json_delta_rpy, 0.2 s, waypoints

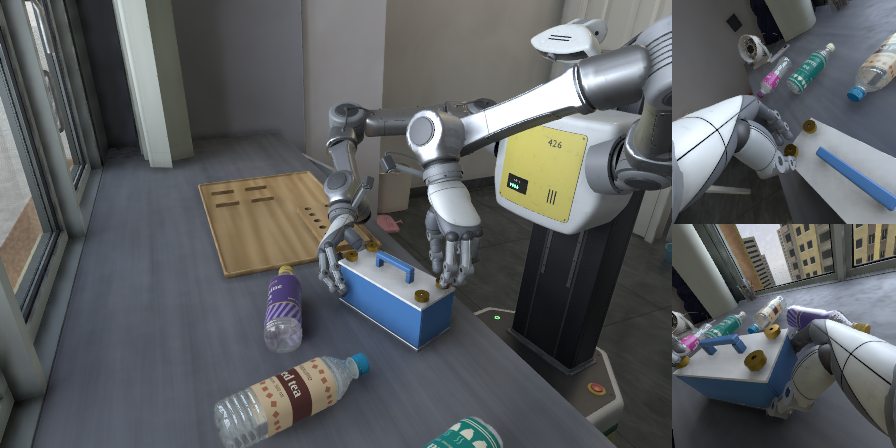R 673 61 40, -17 80 -58, 98 20 0, 85, tips 10 0 134, 26 105 137, 8 98 136, -11 46 60. L 610 219 122, 1 -1 -100, -21 -98 1, 26, tips 15 -30 134, 26 -72 136, 7 -71 135, -11 -44 72. Base. Camera 1076 702 521, -43 -79 -43, -88 48 0

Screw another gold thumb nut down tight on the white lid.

{"right": {"position": {"x": -0.2, "y": 0.1, "z": 0.6}, "rotation": {"roll": 0.0, "pitch": -0.1, "yaw": 0.5}, "grip": 0.68, "thumb": {"thumb_x": -7.0, "thumb_y": 32.0, "thumb_z": -1.0}, "index": {"index_x": -0.8, "index_y": -5.5, "index_z": 1.3}, "middle": {"middle_x": -0.5, "middle_y": -19.8, "middle_z": -2.6}, "ring": {"ring_x": 0.0, "ring_y": -0.8, "ring_z": 0.7}}, "left": {"position": {"x": -0.7, "y": -0.5, "z": -13.3}, "rotation": {"roll": 0.7, "pitch": 0.3, "yaw": 13.5}, "thumb": {"thumb_x": -0.2, "thumb_y": 0.1, "thumb_z": -0.1}, "middle": {"middle_x": 0.0, "middle_y": -0.1, "middle_z": 0.0}, "ring": {"ring_x": 0.0, "ring_y": 0.0, "ring_z": 0.1}}}
